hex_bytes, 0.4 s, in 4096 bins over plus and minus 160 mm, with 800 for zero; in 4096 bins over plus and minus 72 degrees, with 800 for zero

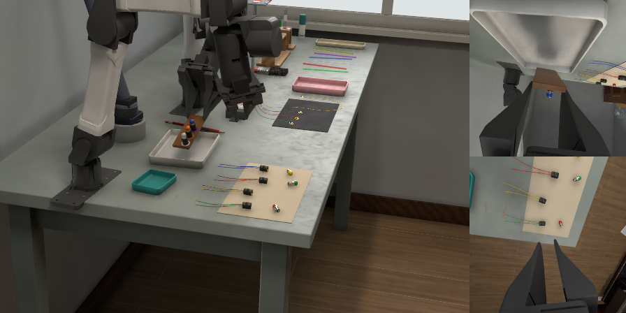R 26 517 1473, 20 97 11, 96 -21 19, 19. L -73 629 1785, -28 63 -73, 92 -2 -38, 41. Camera 714, 1 38 92, 100 -3 0

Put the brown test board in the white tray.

800800800800800800C188D779390B81B80A7F996E
